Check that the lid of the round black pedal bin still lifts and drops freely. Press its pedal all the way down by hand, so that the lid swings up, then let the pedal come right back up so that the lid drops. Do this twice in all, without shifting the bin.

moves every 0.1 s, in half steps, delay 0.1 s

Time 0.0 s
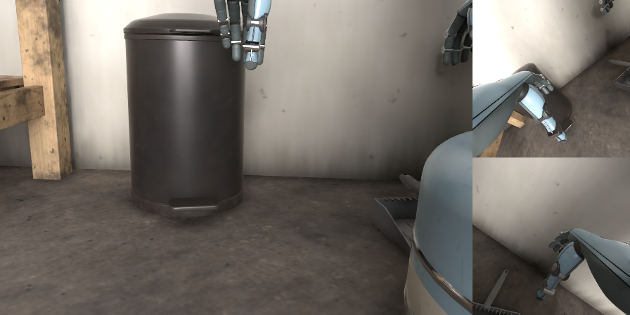C515 R612505467500600500507500600108t516523626i525655627m507655627r489656622l472656603e662449374 L507505417500600500493500400108t516477626i525345627m506345627r489344622l472344603e507400337

hold
Lt507496501i500496499m500499500
Lt535474500i501482492m500491499r500495499
Lt559442483i502468480m499463490r498482494l496495495
Lt554417457i503461468m499454482r495465483l491490489
Lt515412438i503470469m498453468r493465478l486483478
Lt483436449m499474476r494472476l487483477
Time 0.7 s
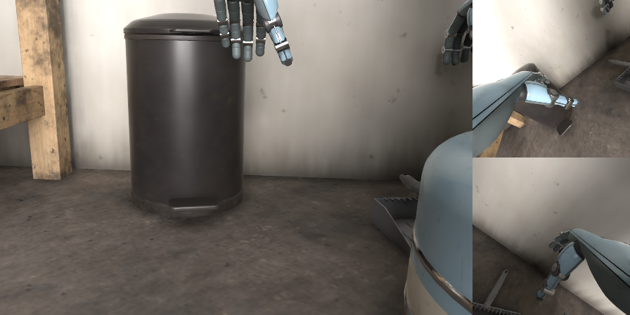C515 R613505467500600500507500600108t516523626i525655627m507655627r489656622l472656603e662449373 L507505417500600500493500400097t577425612i527312608m506310619r487324616l469341601e507400337

Lt480470476i501494491m499490488r497489488l492492488
Lt488492495i501500500m500501501r499495493l497498496
Lt496503509i502508512m500535531r500509511l499501501
Lt490508516i503521527m500608536r504573538l504531526
Lt481513519i503528531m501643485r509631510l516587525
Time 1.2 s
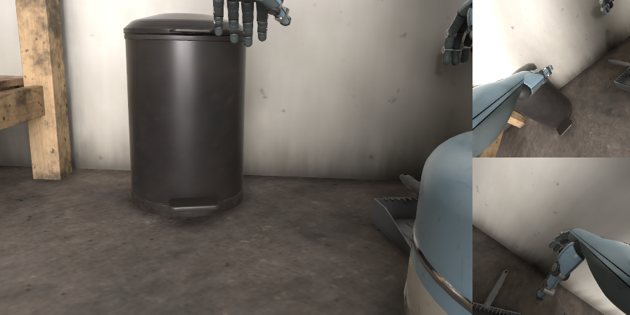C515 R613505467500600500507500600108t516523626i525655627m507655627r489656622l472656603e662449373 L507505417500600500493500400052t563364565i530299592m505293606r481300596l457328583e507400337

Lt475514514m501610441r509625454l522609484
Li501513510m501545439r506569433l513578450
Lt491505502i499510507l508528452
Lt497502502m500500492r500501488l504503481
Lt498501501m500500497r500499496l502500493
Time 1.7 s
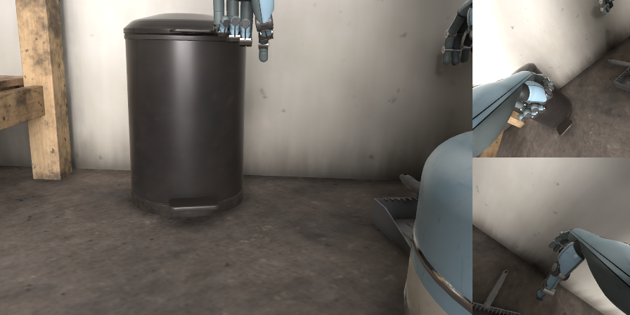C515 R613505467500600500507500600108t516523626i525655627m507655627r489656622l472656603e662449373 L507505417500600500493500400000t536380585i533329624m506438572r491442567l477442564e507399337

R500506498e521506519 L500504498r500500498l501500497
R499520496e540516541 L500518498t499500499e501514504
R502534498498500500500e531530532 L500532498498500500500r499500499l500500498e503524508
R500538498e512538512 L500536498e503530508
R500534500e503538504 L500534500e505530507
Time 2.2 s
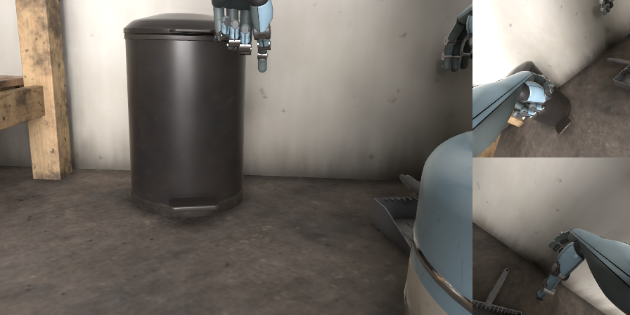C515 R613509466500600499507501600108t516523626i525655627m507655627r489656622l472656603e667453379 L507509417500600499493499400000t534381586i532333627m506438569r491442563l479442558e507403338

R501524504e500530502 L502526502e505526507
R501510504502500500500e500516502 L501512504502500500500
R501498504
L500500500
hold
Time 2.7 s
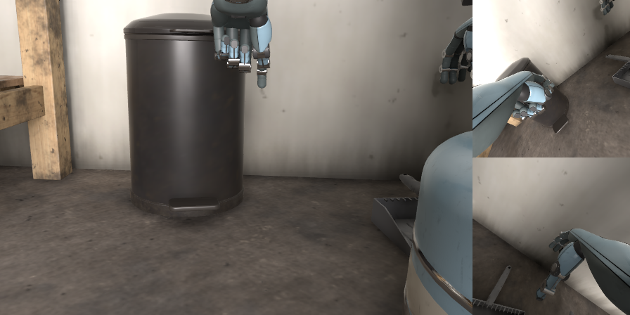C515 R613515467500600500507500600108t516523626i525655627m507655627r489656622l472656603e668459380 L507514418500600500493500400000t534381586i532333627m506438569r490442562l478442557e508408339

R500502498
E471500
hold
hold
hold
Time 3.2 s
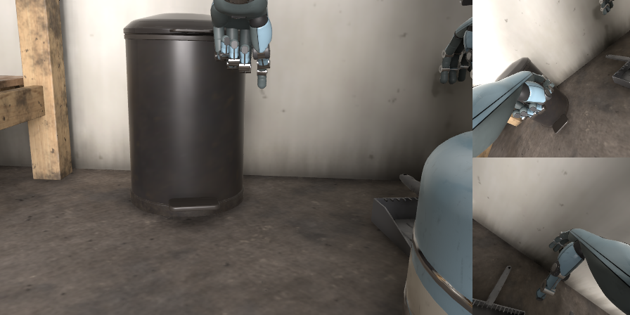C515 R613515467500600500507500600108t516523626i525655627m507655627r489656622l472656603e668459380 L507515417500600500493500400000t534381586i532333627m506438569r490442562l478442557e508408339

hold
hold
L499512502497488497500
L495524505496474491500
L492534508493462487500
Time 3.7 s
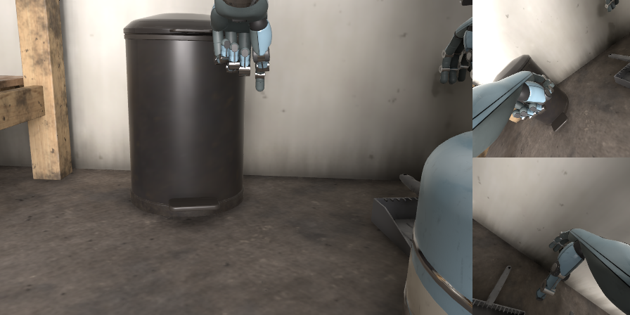C515 R613515467500600500507500600108t516523626i525655627m507655627r489656622l472656603e668459380 L507517418502600498500498400000t534381586i532333627m506438569r490442562l478442557e509409339

L490542509490454484500
L492546508490452484500
L491546506490452484500
L491546506490452484500
L490548509490452484500
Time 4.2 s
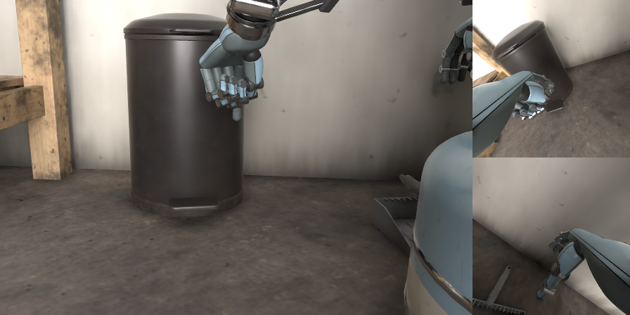C515 R613515467500600500507500600108t516523626i525655627m507655627r489656622l472656603e668459380 L505529420520598494541486410000t534381586i532333627m506438569r490442562l478442557e522424338

L488546511490452484500
L489546513490452484500
L488546517490452486500
L485548522490452486500
L482548529490452484500
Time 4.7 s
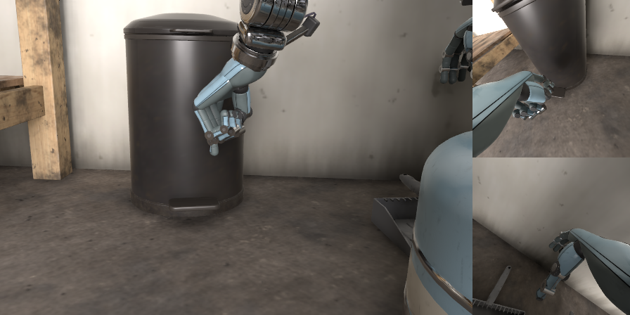C515 R613515467500600500507500600108t516523626i525655627m507655627r489656622l472656603e668459380 L502542424538592499573469439000t534381586i532333627m506438569r490442562l478442557e539441346

L481546533490454484500
L483536533491462488500e513538571
L486524528492472494500e496522552
L490512517496486499500
hold
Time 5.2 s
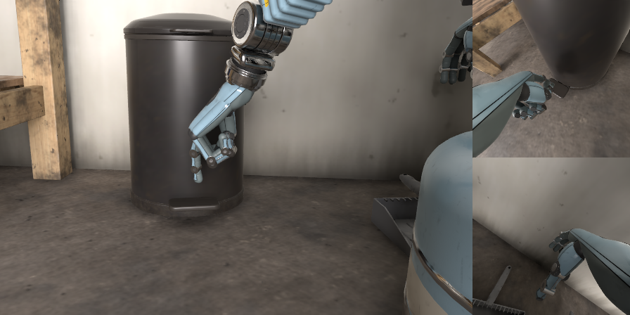C515 R613515467500600500507500600108t516523626i525655627m507655627r489656622l472656603e668459380 L499551432549587508584455470000t534381586i532333627m506438569r490442562l478442557e544453364

hold
L500498500500500500500
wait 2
L498518500
L498538500
L498544500
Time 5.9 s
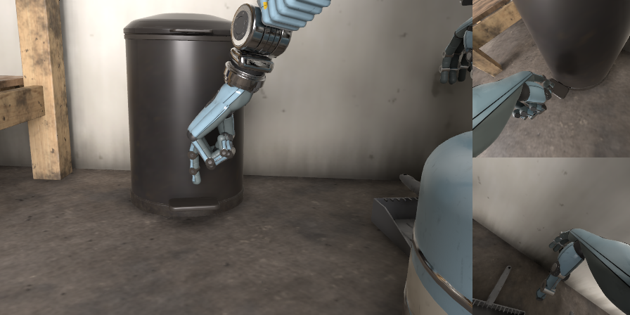C515 R613515467500600500507500600108t516523626i525655627m507655627r489656622l472656603e668459380 L499553433549587508585455471000t534381586i532333627m506438569r490442562l478442557e544453366

L497542503
L497538503
L500534500
L505540497
L507542496i500496498
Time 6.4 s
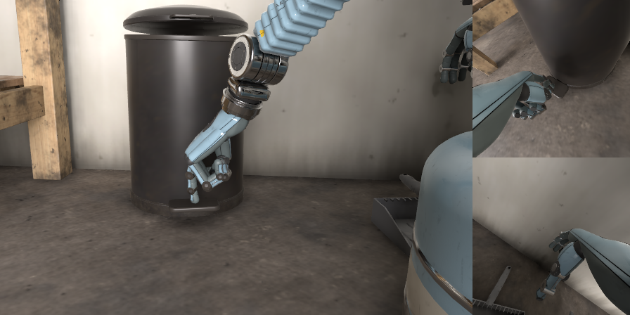C515 R613515467500600500507500600108t516523626i525655627m507655627r489656622l472656603e668459380 L497563434546588509586458470000t534381586i532337629m506438569r490442562l478442557e542455374

L508538498i499495497
L508530498i499494496
L508522498i499493496
hold
Li498495498
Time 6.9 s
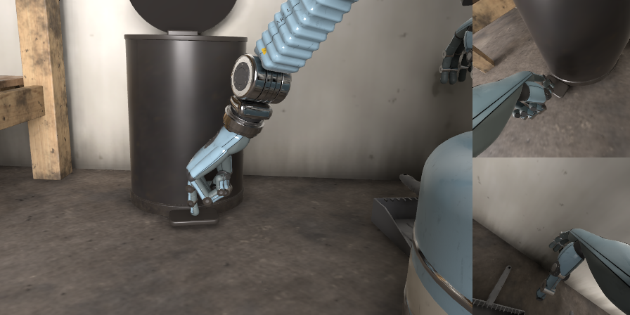C515 R613515467500600500507500600108t516523626i525655627m507655627r489656622l472656603e668459380 L498569433546588510586459470000t534381586i533335627m506438569r490442562l478442557e541456380

Li498495497
L504506499i498494497
L504494499i498494496
L504478499
L500464502i499498498
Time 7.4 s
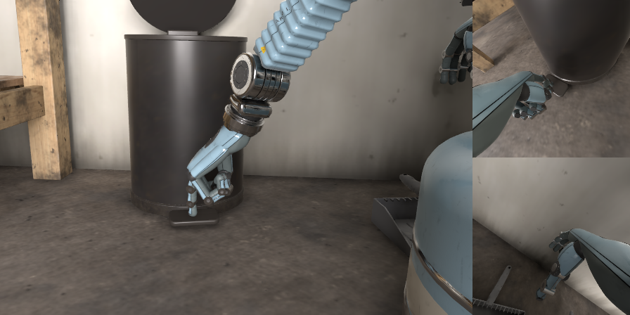C515 R612515467500600500507500600108t516523626i525655627m507655627r489656622l472656603e668459380 L498568433547588509585457470000t534381586i531329625m506438569r490442562l478442557e541456379

L500462498i500501500
L500466498i500501501
L500472500i501503502
L500480500i501503502
L500486500i501503502
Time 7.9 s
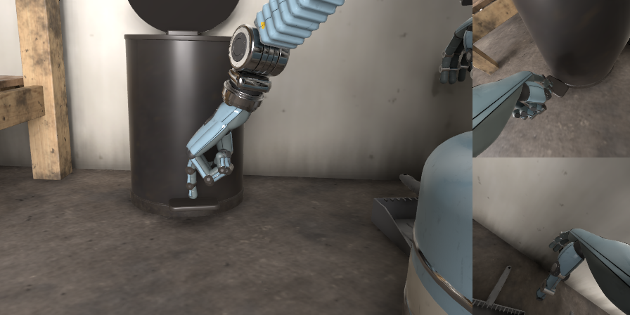C515 R612515467500600500507500600108t516523626i525655627m507655627r489656622l472656603e668459380 L498559433548587508585456471000t534381586i531331625m506438569r490442562l478442557e543455371

L500490500
L500492500
hold
hold
hold
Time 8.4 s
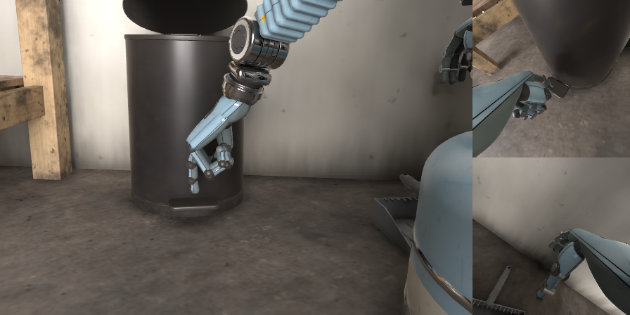C515 R613515467500600500507500600108t516523626i525655627m507655627r489656622l472656603e668459380 L498557433548587508585456471000t534381586i532333627m506438569r490442562l478442557e543454369

hold
hold
hold
L500514500
L500530500
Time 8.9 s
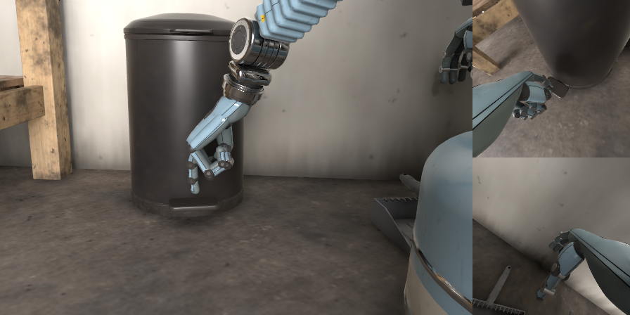C515 R613515467500600500507500600108t516523626i525655627m507655627r489656622l472656603e668459380 L498557433548587508585456471000t534381586i532333627m506438569r490442562l478442557e543454369

L500536500
L500534500
L503538497
L507544496
L510540498i500495497
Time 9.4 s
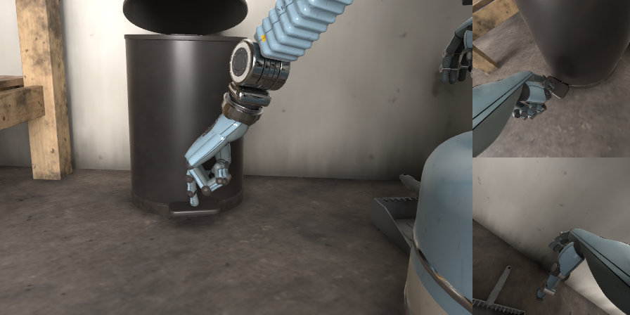C515 R613515467500600500507500600108t516523626i525655627m507655627r489656622l472656603e668459380 L497565433546588510586459470000t534381586i532337629m506438569r490442562l478442557e542456375

L508534498i500494497
L508524500i499494497
Li499494497
hold
L504508499i499495497
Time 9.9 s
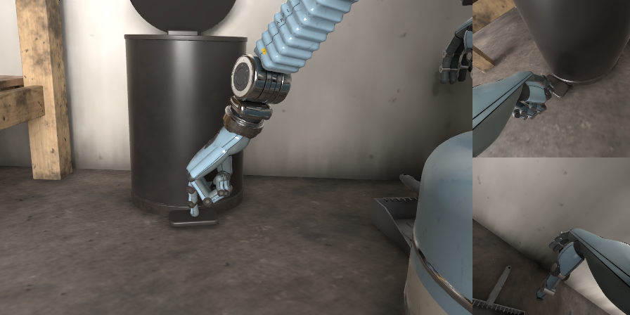C515 R613515467500600500507500600108t516523626i525655627m507655627r489656622l472656603e668459380 L498569433546588509586458470000t534381586i532334628m506438569r490442562l478442557e541456380

L504506499
L504490499i499495496
L504468499i498495497
L500444502
L501430498i499500500
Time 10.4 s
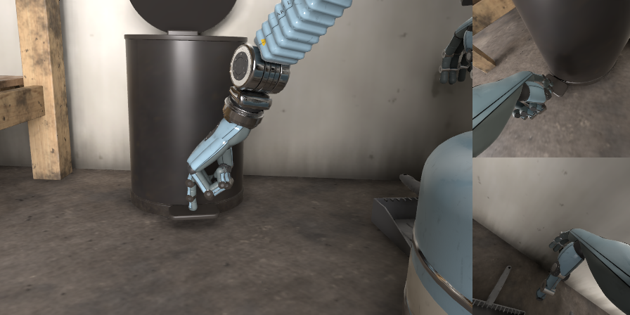C515 R613515467500600500507500600108t516523626i525655627m507655627r489656622l472656603e668459380 L498564433548588508585456471000t534381586i531329624m506438569r490442562l478442557e542456376

L505416486i500502501e502476425
L508408475i501504502e482462412
L516414463e469450407
L522422454e472444410
L526424444e477436413
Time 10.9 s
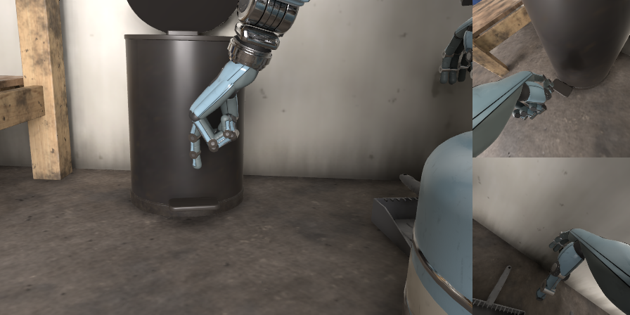C515 R612515467500600500507500600108t516523626i525655627m507655627r489656622l472656603e668459380 L500541427548588508585456471000t534381586i531333626m506438569r490442562l478442557e541448355

L528426438e492434417
L528432436e496432423
L527438440e492430432
L521450450e499442447
L516462463e507460463
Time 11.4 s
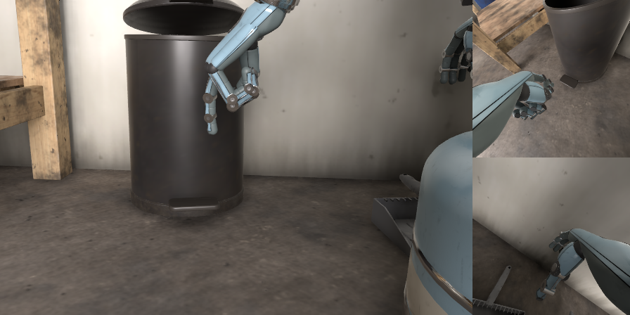C515 R613515467500600500507500600108t516523626i525655627m507655627r489656622l472656603e668459380 L508523411548588508585456471000t534381586i531333626m506438569r490442562l478442557e539431334

L510480481e505478480
Le501492494
hold
hold
hold
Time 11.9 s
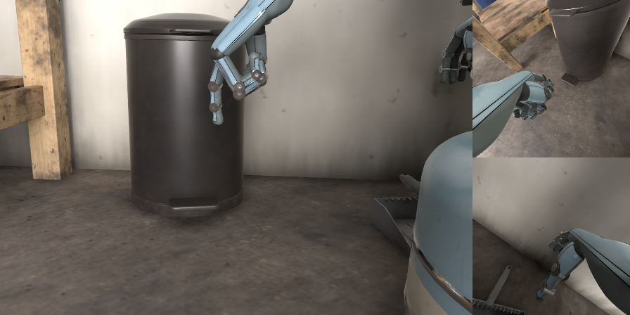C515 R613515467500600500507500600108t516523626i525655627m507655627r489656622l472656603e668459380 L509519407548587508585456471000t534381586i531333626m506438569r490442562l478442557e540425329

hold
hold
hold
hold
hold
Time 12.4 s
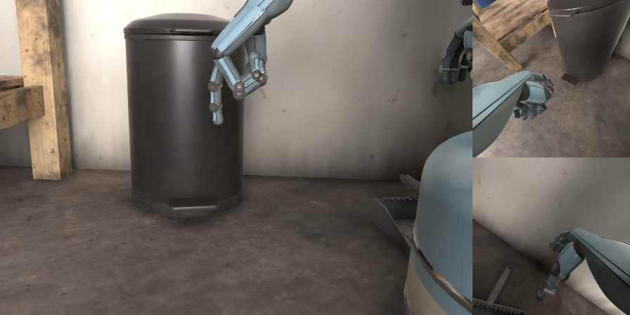C515 R613515467500600500507500600108t516523626i525655627m507655627r489656622l472656603e668459380 L509519407549587508585455471000t534381586i531333626m506438569r490442562l478442557e540425329

done
